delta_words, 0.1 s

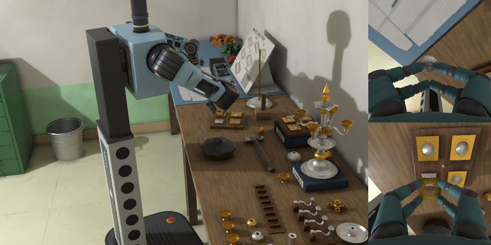R 108 883 1880, 0 100 0, 98 0 -20, 29, tips 19 -22 130, 19 23 130, -19 23 130, -19 -22 130. L 0 872 2139, 0 100 0, 81 0 -59, 17, tips 19 16 109, 19 -17 109, -19 -6 108, -19 6 108. Base. Camera 967, -3 45 89, 100 6 0

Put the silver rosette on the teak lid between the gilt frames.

R left 2 down 1 away 2 ccw 1 close 15t500526488i500460476m500460476r500539477 L near 1 close 15t500496498i500507496m500505497r500495497 B500500500
